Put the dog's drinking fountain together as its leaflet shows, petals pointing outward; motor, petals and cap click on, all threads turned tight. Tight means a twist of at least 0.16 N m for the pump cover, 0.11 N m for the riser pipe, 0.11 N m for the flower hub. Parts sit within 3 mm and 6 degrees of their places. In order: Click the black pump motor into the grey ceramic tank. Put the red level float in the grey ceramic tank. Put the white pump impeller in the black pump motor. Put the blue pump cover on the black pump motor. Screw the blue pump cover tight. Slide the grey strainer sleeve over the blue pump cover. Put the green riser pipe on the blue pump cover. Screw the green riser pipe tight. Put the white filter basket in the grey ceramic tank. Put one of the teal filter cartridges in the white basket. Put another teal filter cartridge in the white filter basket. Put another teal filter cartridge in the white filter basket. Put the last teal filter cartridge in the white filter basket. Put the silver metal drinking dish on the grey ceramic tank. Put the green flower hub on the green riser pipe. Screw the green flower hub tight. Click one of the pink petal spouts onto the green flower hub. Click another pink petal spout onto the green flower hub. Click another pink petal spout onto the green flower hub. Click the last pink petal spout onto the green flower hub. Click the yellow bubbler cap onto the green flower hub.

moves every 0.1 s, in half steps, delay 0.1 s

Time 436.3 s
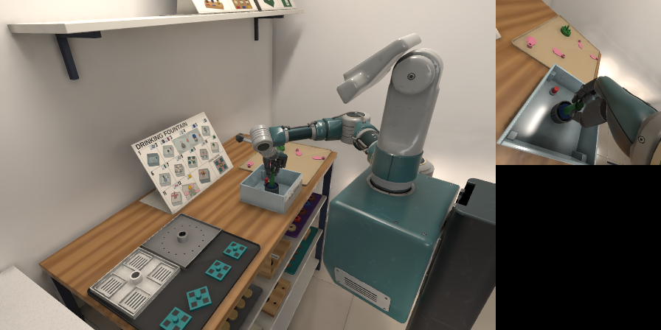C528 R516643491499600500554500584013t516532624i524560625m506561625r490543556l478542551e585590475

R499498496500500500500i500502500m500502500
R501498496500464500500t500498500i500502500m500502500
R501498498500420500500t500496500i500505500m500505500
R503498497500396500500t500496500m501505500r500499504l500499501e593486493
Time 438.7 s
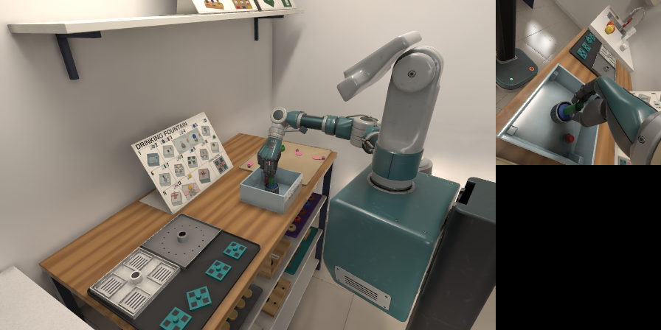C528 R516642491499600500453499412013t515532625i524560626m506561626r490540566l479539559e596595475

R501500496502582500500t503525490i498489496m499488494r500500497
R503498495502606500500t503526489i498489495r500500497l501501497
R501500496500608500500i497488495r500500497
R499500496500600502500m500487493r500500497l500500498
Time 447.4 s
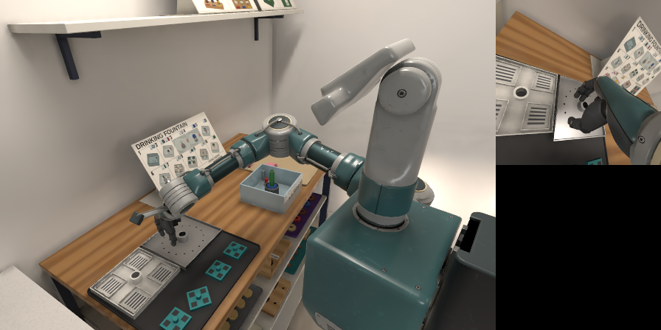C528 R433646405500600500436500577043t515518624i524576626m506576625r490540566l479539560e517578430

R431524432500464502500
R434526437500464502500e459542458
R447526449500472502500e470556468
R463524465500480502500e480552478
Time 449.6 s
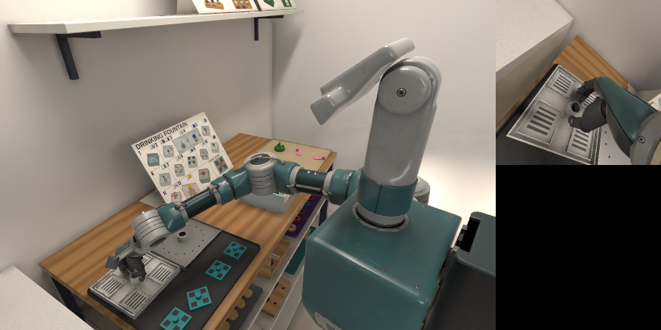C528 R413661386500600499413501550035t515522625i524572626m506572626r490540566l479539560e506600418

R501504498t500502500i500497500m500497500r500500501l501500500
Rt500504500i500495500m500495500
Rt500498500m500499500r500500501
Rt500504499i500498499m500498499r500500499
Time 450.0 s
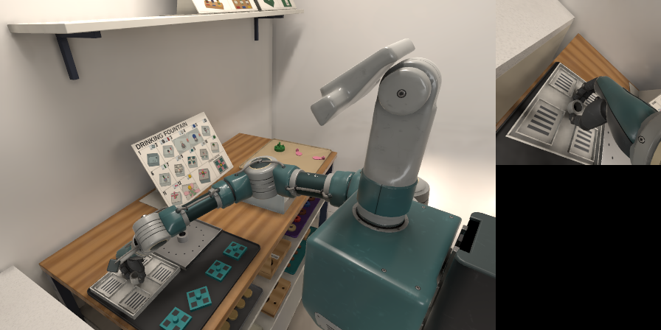C528 R412662386500600499413501550027t515526625i524568626m506568626r490540566l479539560e506602417

Rt501512497i499496499m500495498r500500497l500501498
Rt502518495i499494498m500493497l500500497
Rt501513497i499495499m500494498r500500497
Ri499494498r500500497l501500497
Rr500500497
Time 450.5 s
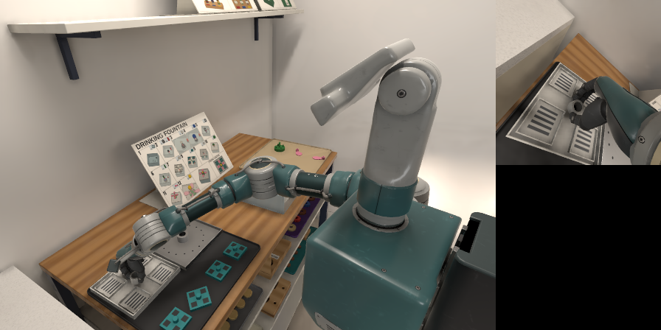C528 R413663386500600499413501550025t515528624i524567625m506568625r490540563l479539557e506602417

R502494500r500500497l501501498
R502476500r500500497l500500498e503500503
R504454501e506502507
R518444514r500501497l500500498
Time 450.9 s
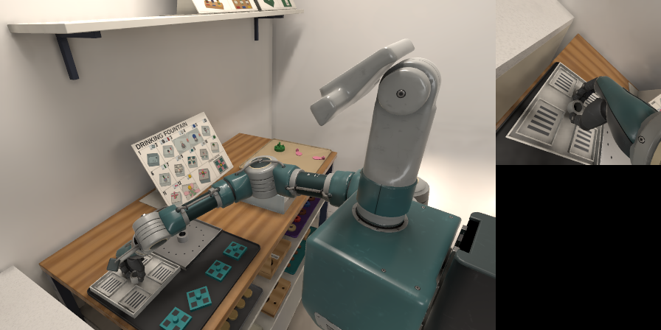C528 R413661386500600499413501550025t515527624i523567625m506568625r491540560l479540554e506602418

R534444533t501513497
R553450553t501515496i499493499m500493498l500501499
R566456565t501517495i499492498m500492497r499501499l500501499
R574464571t501517495i499491498m500491497e572478570
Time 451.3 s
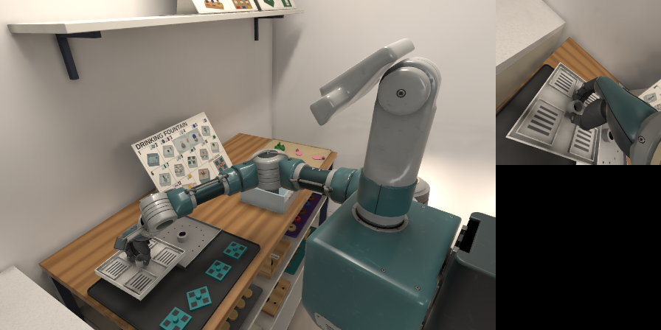C528 R417651391500600499413500550025t515528624i523567625m506568625r491541557l479540552e513599426

R576466573r499501499l500501499
R576470573r500502499
R574474573
R574476573
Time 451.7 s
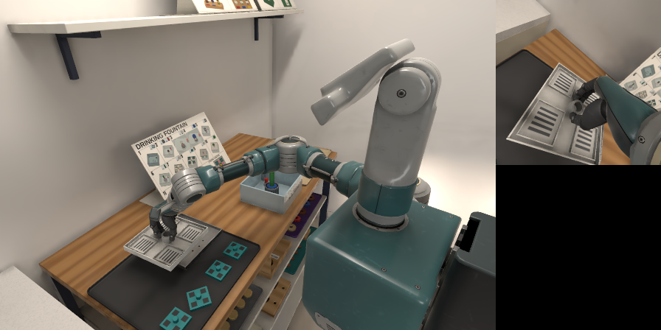C528 R435643409499600499413500550025t515528624i524567625m507568625r490542556l478541551e529595440

R574478571e585486540
R576478573e593484536
R576480573e591488528
R576480573e591492522
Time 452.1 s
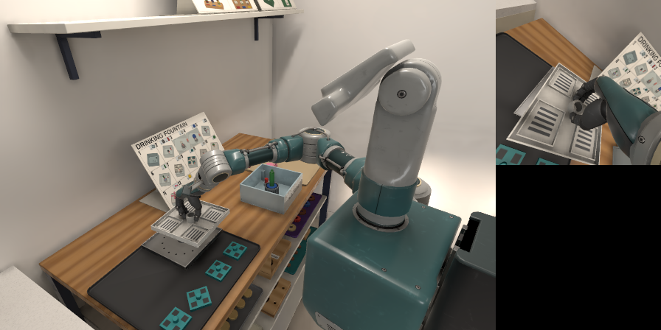C528 R451638425499600499413500550025t515528624i524567625m507568625r490543556l478541551e549593449

R574482573e594496517
R574482573e593492511
R576482573
R576480573
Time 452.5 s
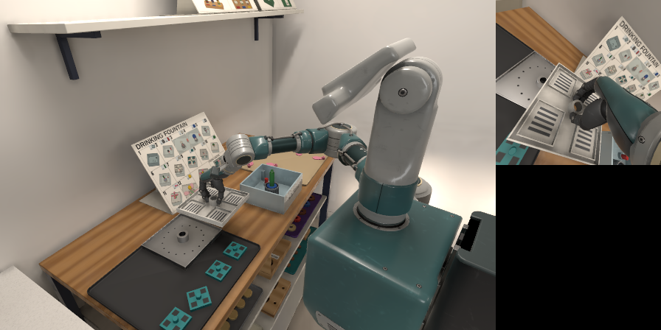C528 R467635441499600499413500550025t515528624i524567625m507568625r490543556l478541551e569591453

R577482575
R576482573
R576482573
R574482573500502500500e571492486
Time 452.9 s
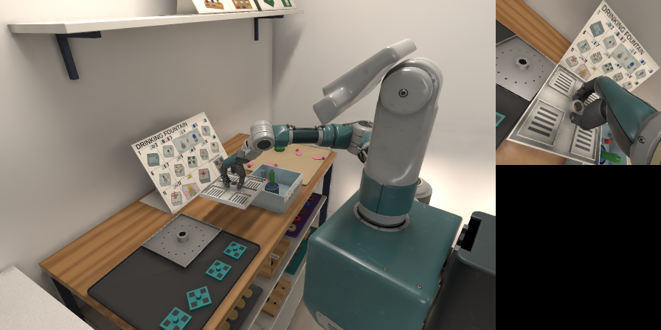C528 R483631458500600499413500550025t515528624i524567625m507568625r490543556l478541551e588590452

R575482575e566490485
R576484573
R576486573
R576492573
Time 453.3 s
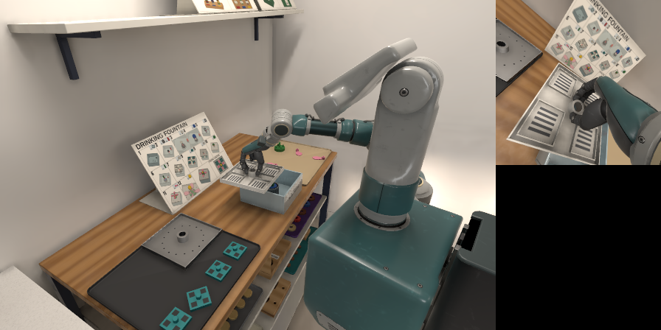C528 R499628474499600499414500550025t515528624i524567625m507568625r490543556l478541551e602589449

R574500569
R555510553
R536518533
R515516513
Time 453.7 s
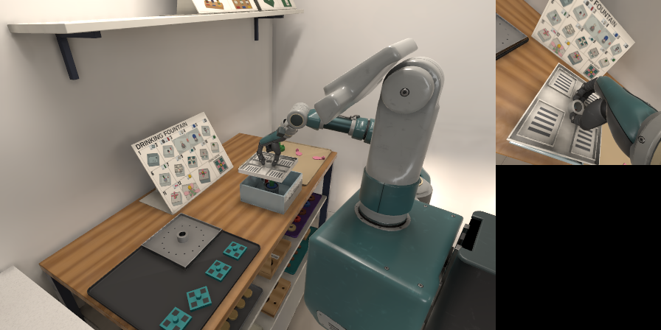C528 R514628489499600499414500550025t515528624i524567625m507568625r490543556l478541551e611589445

hold
R499498496502500500500
hold
hold
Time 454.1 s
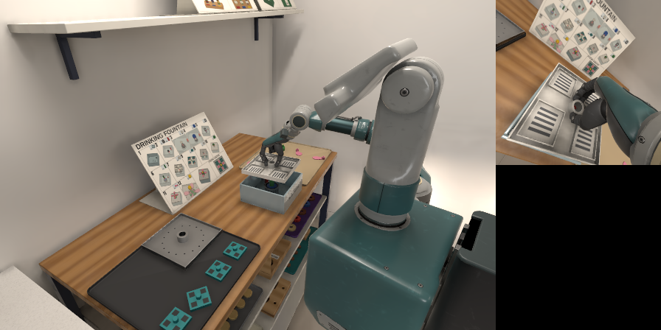C528 R516630491499600499414500550025t515528624i524567625m507568625r490543556l478541551e612590445

hold
hold
R499496496
hold
Rt503517495i499492498m499491497
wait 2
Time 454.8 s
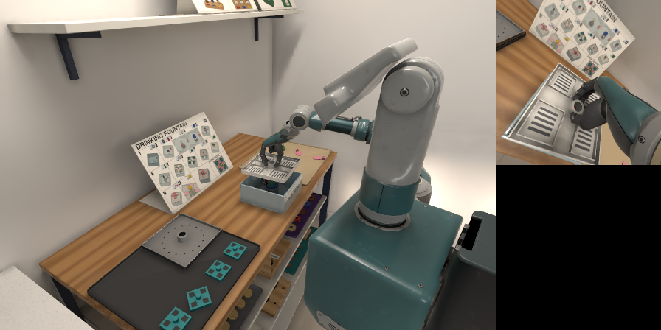C528 R515630491500600500414500550025t515528624i524567625m506568625r490543556l478541551e612590445

R501500494500504500500
R501506494502508501500
R501516496
R501522496
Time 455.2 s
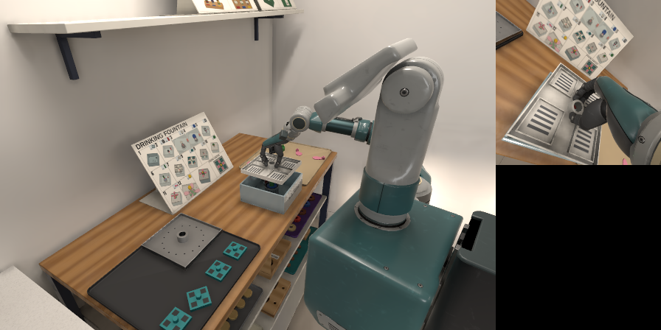C528 R515631490499600501415499553025t516528624i524567625m506567625r490543556l478541551e612590444

R501520496
R499516496
R500514498t500517495
R500512498
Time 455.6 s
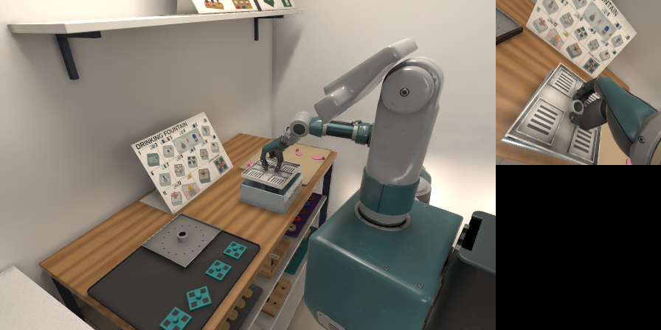C528 R516636490499600500415499553025t516528624i524567625m506567625r490543556l478541551e613591444

R501506496
hold
hold
R500498498
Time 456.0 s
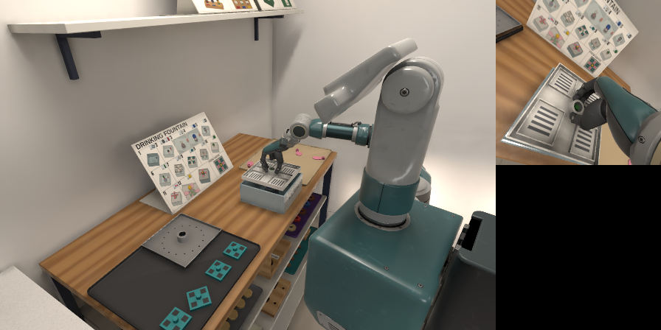C528 R516637490499600500415499553025t515528624i524567625m506568625r490543556l478541551e613591444

hold
R499504496500498500500
R499512496500496500500
R501518498
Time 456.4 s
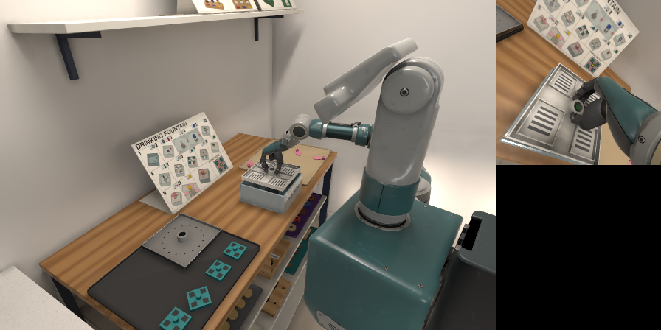C528 R516638490499600500415499553025t515528624i524567625m506568625r490543556l478541551e613591444

R501518498
R501518496
R499516496
R499522496
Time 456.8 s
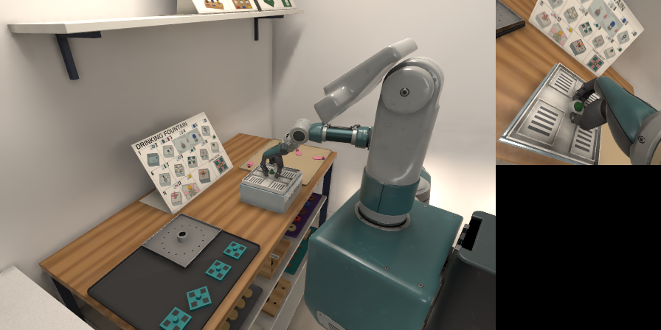C528 R516642490499600500415499552025t515528624i524567625m506568625r490543556l478541551e613592444

R501528496
R501526496
R499516496
R499508496
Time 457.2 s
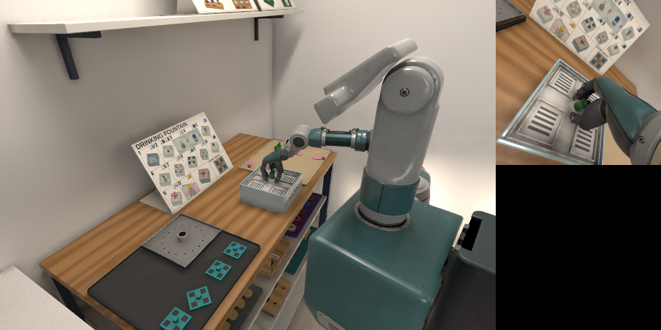C528 R516648490499600500415499552024t515528624i524567625m506568625r490543556l478541551e613593444

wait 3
Rt501509498i500496499m500496499
Rt499500500i500499500m500499500
R500496498t500499500i500501500m500501500
Rt500499500i500502500m500502500
Rt500499500i500502500m500502500
Rt500498500i500503500m500503500
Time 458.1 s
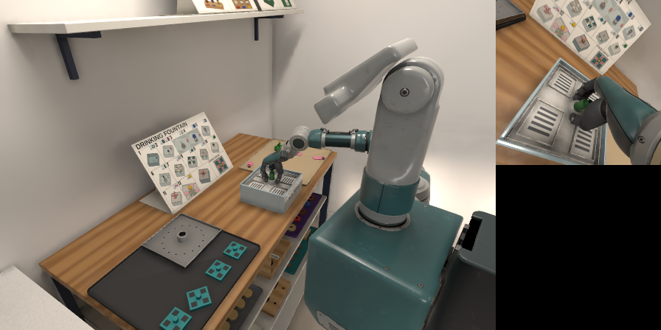C528 R516649490499600500415499552029t515525624i524569625m506570626r490543556l478541551e613593444

Rt500494500i500505500m500504500r500498504l500500502
R501492496r500499504l500499503
R501472496r500498507l501498506
R498452490t500504500i500495500m500495500r500499507l501498507e502482501
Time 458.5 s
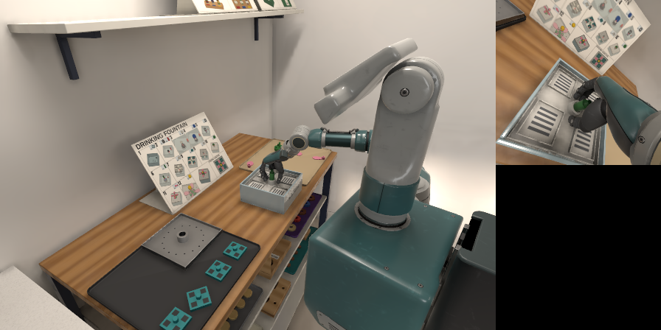C528 R516648490499600500415499552039t515520624i524574625m506574626r490542559l478540553e613593444

R490442474t501508499i499496499m500496499r500499505e500484500
R479444456t500501500i500499500m500499500r500500503
R470460431t500503500i500498500m500498500r500500501
R462476414498498500500t501514497i499492499m500492498r500500498l500501498
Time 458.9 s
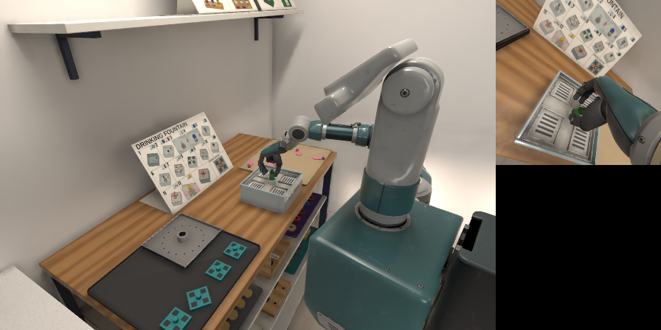C528 R513637484499600501415499552031t515524624i524571625m506571625r490540566l479539560e613591444

R459494405t500501500i500498500m500498500r500499500l500501500
R459506403r500500501l500500501
R459516403
R457520403e464504514
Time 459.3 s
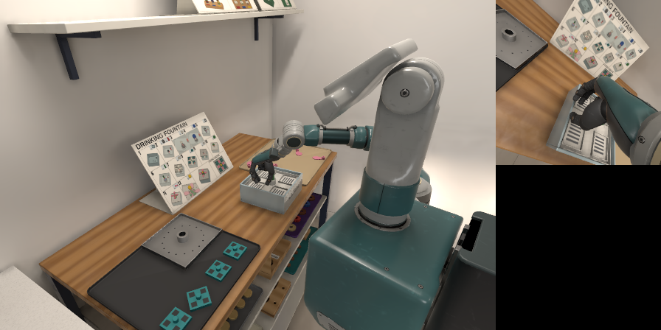C528 R506636467499600500414499551024t515528624i524567625m506567625r490540566l479540559e610591445

R459524403e459504516
R459524405500498500500
R459526405
R459528405
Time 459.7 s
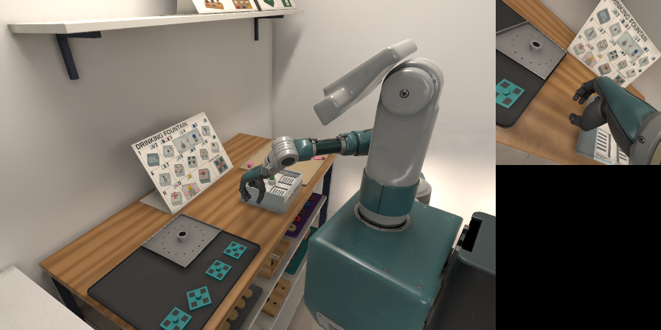C528 R497641447499600500414499551028t515526624i524568625m506568625r490540566l479539560e601592449

R459528405
R459528405
R462530406500498498500e418520509
R464530414e417520503
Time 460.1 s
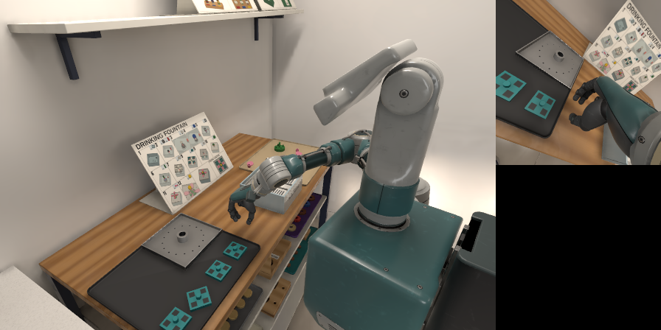C528 R487647425499600499414499551028t515526624i524568625m506568625r490540566l479539560e586597452

R472530433e434522499
R483526455
R493514477
hold
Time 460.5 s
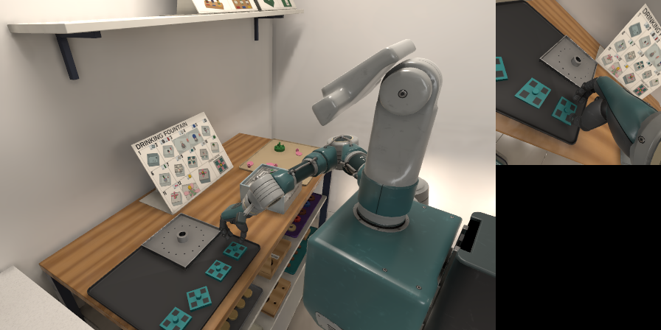C528 R482653413500600499413500550028t515526624i524568625m506568625r490540566l479539560e571602452

hold
hold
hold
R500514498
R500530498
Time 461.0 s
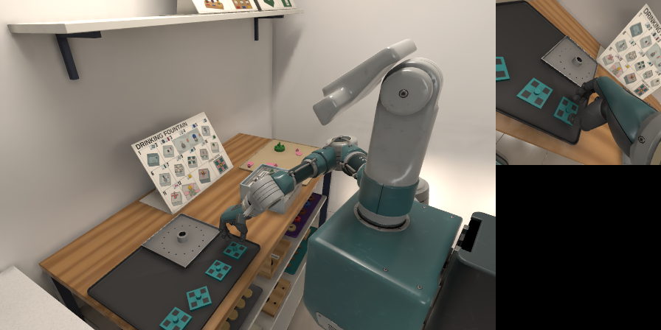C528 R482654413499600499413500550028t515526624i524568625m506568625r490540566l479539560e570602452

R500538498502498500500
R500536498
R501528496
R501520496
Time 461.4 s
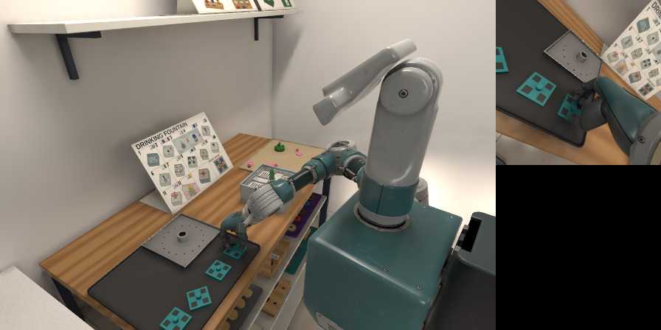C528 R482661413500600500413500549028t515526624i524568625m506568625r490540566l479539560e570606452

R501512498
R501510498
Rm501500500
hold
R501508498t500502500i500498500m500497500
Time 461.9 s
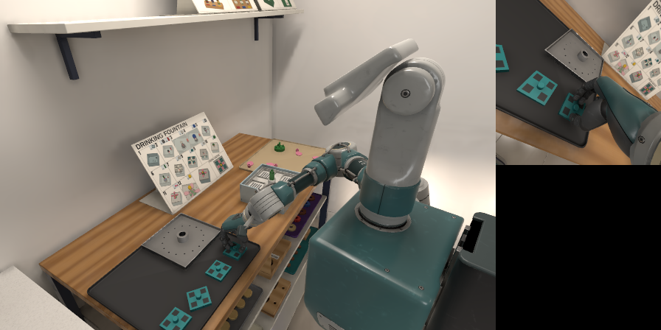C528 R482662413499600500413499549028t515525624i524568625m506568625r490540566l479539560e570607451

R501502498t500504500i500496500m500495500
R501496498
R500494498t500504500i500495500m500495500
Rt500503500i500496500m500495500
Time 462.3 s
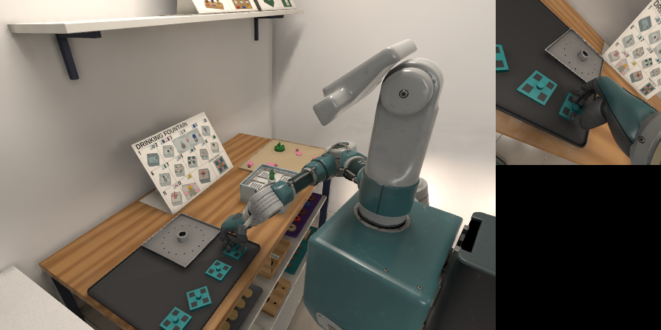C528 R482662413500600500413500549020t515529624i524564625m506563625r490540566l479539560e570607451

Rt500503500i500496500m500495500
R501498496t500503500i500495500m500495500
Rt500503500i500495500m500495500
Rt500504500i500495500m500495500
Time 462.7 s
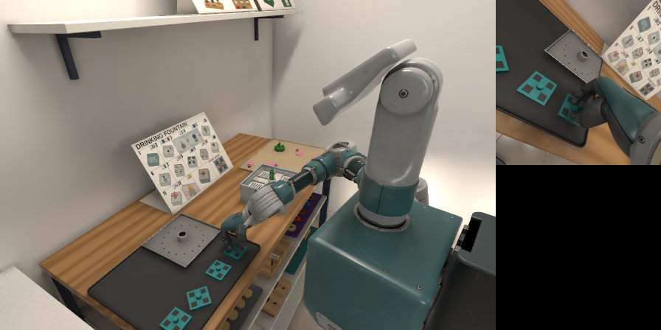C528 R482661413500600500413500549011t515532624i524559625m506557625r490540566l479539560e570607451

Rt500499500i500495500m500499500
Ri500495500
Rt500503499i499499499m500497498r500500499l500500499
Rt500507499m500496499r500500497l500500498
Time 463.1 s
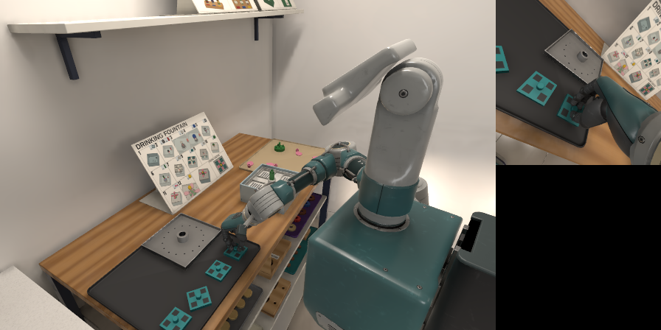C528 R482661413500600500413500549009t515531624i524554626m506556626r490540566l479539560e570607451

Rl501500497
Ri500499500r500500497
R500492498t501505499r500500497l500501498
R500476502r500501498
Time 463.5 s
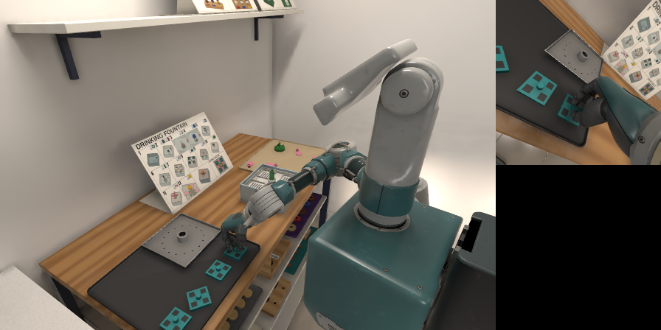C528 R482661413500600500413500549007t515533625i523556625m507555626r490540563l479539557e570607451

R504464518e518470506
R514462542
R522460567
R528458584
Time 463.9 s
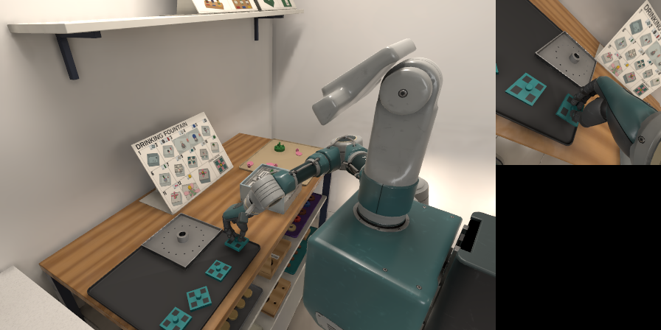C528 R484655419500600500413500549007t516533625i524555626m507555626r490541561l479540556e574602452

R530458592
R528458596
R528460596
R528458594
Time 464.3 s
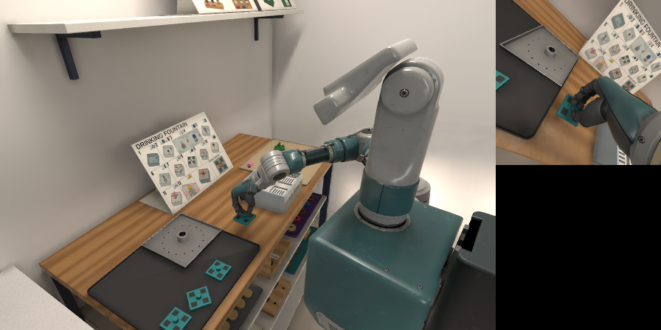C528 R489647437500600500413500549007t516533625i524555626m507555626r490541561l479540556e590596452

R530460594e549476489
R530458596
R530458596
R528458594t499505498m499497498r500500499l500500499
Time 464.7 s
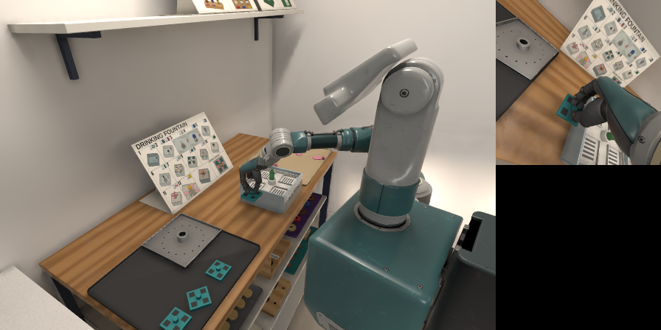C528 R496637460500600500413500549007t516533625i524555626m507555626r490541561l479540556e600591449

R528460594
R530460594
R530464596
R531470598
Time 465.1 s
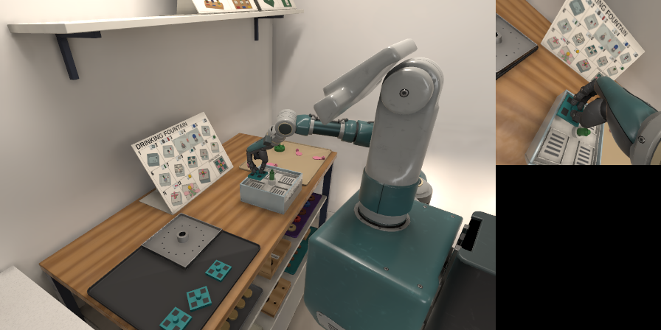C528 R502629481500600500413500549007t515533624i524556626m506554625r490541561l478540555e603590448

R530486594e489494505
R529506590e485498508
R524534575
R519562555502500500500
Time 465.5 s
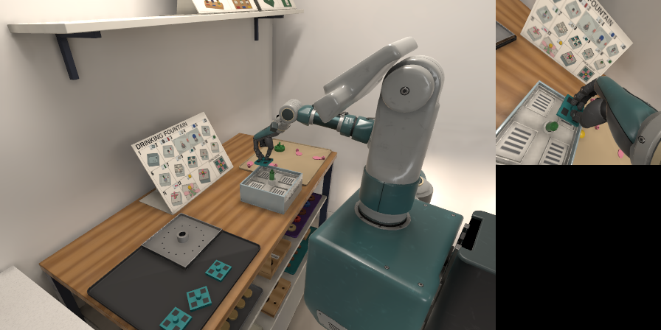C528 R508628501500600500413500549007t515533624i524556626m506554625r490541560l478540555e601589449

R512570532
R507560511
R502538500
R501516498
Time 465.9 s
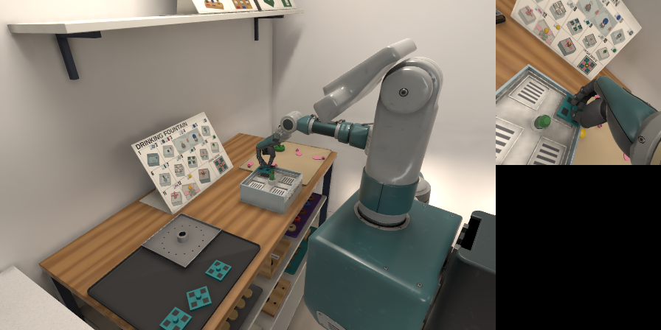C528 R510642508500600500413500549007t515533624i524556626m506554625r490541560l478540555e600593449

hold
hold
R499498496
R499500496500496502500t499504499
R501502496501492504500
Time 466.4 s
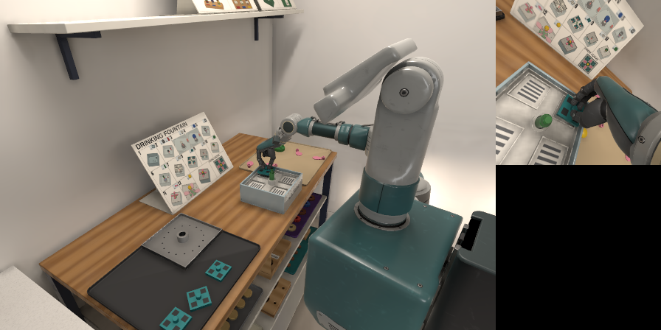C528 R510643508500600500413499549007t515533624i524556626m506554625r490541560l478540555e600593449

R503506495501490506500
R503512495
R501516496
R499516496
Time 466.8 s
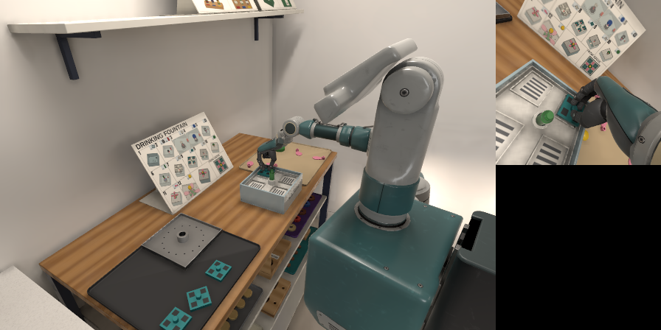C528 R510645508497600501410497544007t515533624i524556626m506554625r490541560l478540555e601594449

R499514496
hold
hold
R500500498t500502500m500499500
Rt500501500i500499500
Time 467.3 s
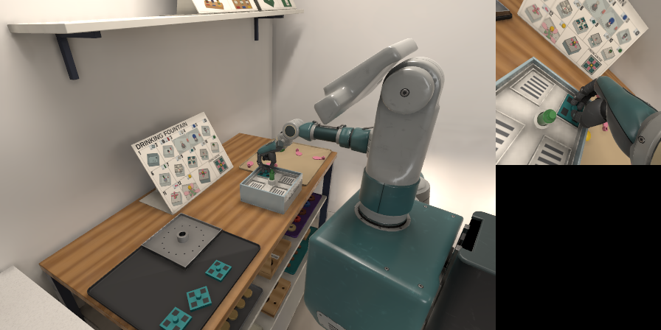C528 R510647508496600501410497544006t514534624i524555626m506554625r490541560l478540555e600595449

Rt500499500i500501500m500501500
Ri500502500m500502500
Rt500498500i500503500m500503500
Rt500498500i500503500m500503500
Rt500494500i500507500m500507500r500500501l500500501
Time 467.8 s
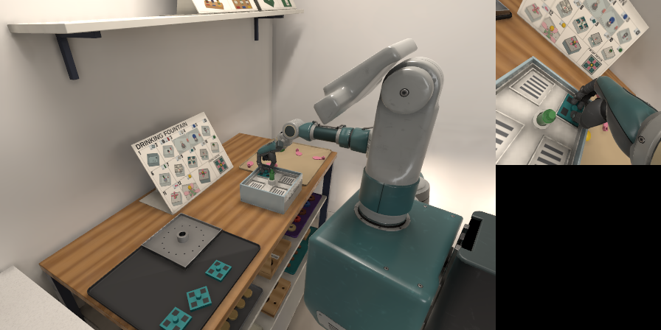C528 R510647508497600501410497544010t514532624i524557626m506555625r490541560l478540555e600595449

R501488494t501494500i500508500m500509500r500500502l500500502
R501466494t501497500m500508500r500499503
R497444488r500499503l500500502
R489432472t500499500i500503500m500504500e502478501
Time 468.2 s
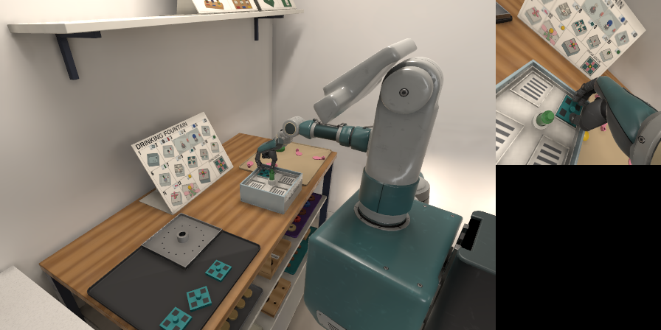C528 R510643507497600501410497544024t515526624i524566626m506565625r491540563l478540557e601595449

R482436451r500500502e510476498
R475452426l501499502
R469474409498502500500
R465494401
